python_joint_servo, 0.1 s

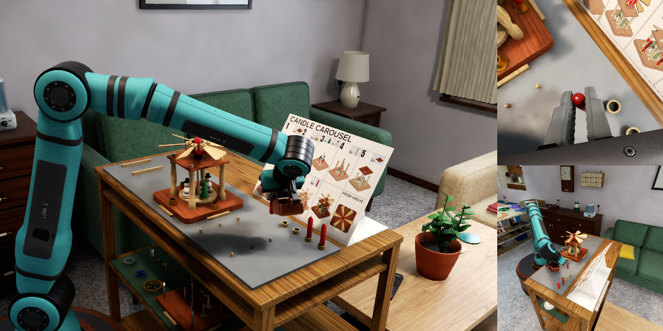R joints 37 7 103 39 82 67, 641 -265 113, 26 58 -77, 91 -40 1, 13. Base. Camera -205 -1133 675, 61 70 -36, 77 -64 4
arm.servo_j([0.649, 0.129, 1.793, 0.682, 1.439, 1.164])
arm.gripper.move(0.013)
base.move(0.000, 0.000, 0.000)

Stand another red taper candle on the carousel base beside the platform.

arm.servo_j([0.578, 0.089, 1.838, 0.621, 1.563, 1.002])
arm.gripper.move(0.007)
